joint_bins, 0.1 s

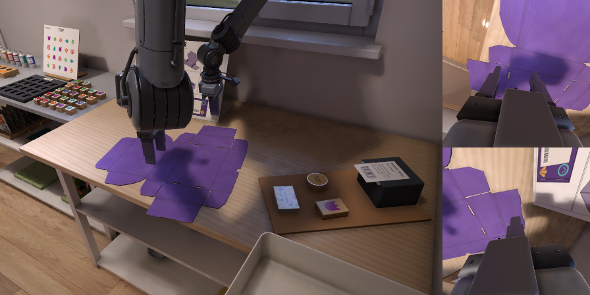R joints -56 26 -14 110 2 -54 43, 27 -285 80, -3 -7 -100, -26 -96 8, 0. L joints 3 15 -66 91 -36 -78 89, 185 -2 91, 2 4 -100, -21 -98 -4, 64. Torso joints 756. Base. Camera -44 768 619, 4 -83 -55, -100 -3 -3

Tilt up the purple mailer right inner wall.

127 132 126 117 128 143 124 3 137 117 123 106 129 140 133 174 127 128 128 128
